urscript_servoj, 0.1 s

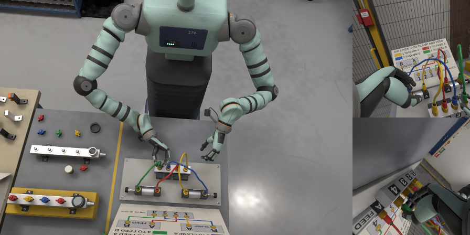R joints 61 41 -97 96 -41 -54 56, 538 -53 930, 100 0 -8, 0 100 -4, 11, tips 12 26 104, 18 49 105, 4 49 106. L joints 34 38 -26 120 50 -83 97, 513 113 1052, 25 -53 -81, -97 -20 -16, 21, tips 12 -22 105, 18 -56 105, 3 -57 105. Torso joints 320. Base. Camera 859 -43 2120, -42 4 -91, -5 100 6
servoj([1.0623, 0.7229, -1.6940, 1.6732, -0.7211, -0.9468, 0.9861]) # right
rq_move(221) # right
set_thumb([0.012, 0.026, 0.104]) # right
set_index([0.018, 0.049, 0.105]) # right
set_middle([0.004, 0.049, 0.106]) # right
servoj([0.5883, 0.6597, -0.4548, 2.0880, 0.8772, -1.4553, 1.7007]) # left
rq_move(187) # left
set_thumb([0.012, -0.022, 0.105]) # left
set_index([0.018, -0.056, 0.105]) # left
set_middle([0.003, -0.057, 0.105]) # left
set_torso([0.320])
set_base([0.000, 0.000, 0.0000])

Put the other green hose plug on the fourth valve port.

servoj([1.0660, 0.7283, -1.6925, 1.6814, -0.7132, -0.9451, 0.9800]) # right
rq_move(217) # right
set_index([0.018, 0.050, 0.105]) # right
set_middle([0.004, 0.051, 0.106]) # right
servoj([0.5884, 0.6600, -0.4545, 2.0900, 0.8777, -1.4571, 1.7020]) # left
rq_move(186) # left
set_thumb([0.012, -0.022, 0.104]) # left
